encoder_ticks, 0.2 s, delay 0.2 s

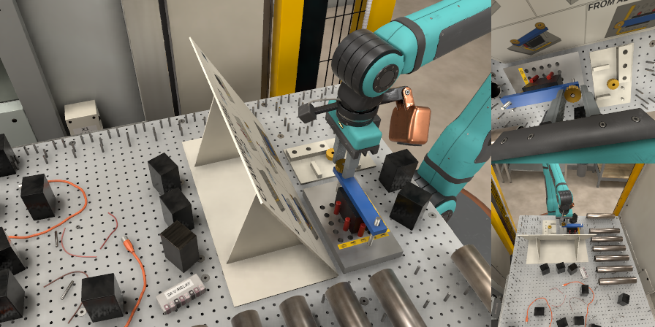R joints 3 -28 124 0 84 -169, 373 -18 100, 0 0 -100, -26 -97 0, 30. Base. Camera 857 377 726, -38 -58 -72, -83 55 0
2087,1731,3458,2049,3001,130,30,0,0,2048

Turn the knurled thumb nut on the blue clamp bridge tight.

2089,1730,3459,2052,3001,266,0,0,0,2048
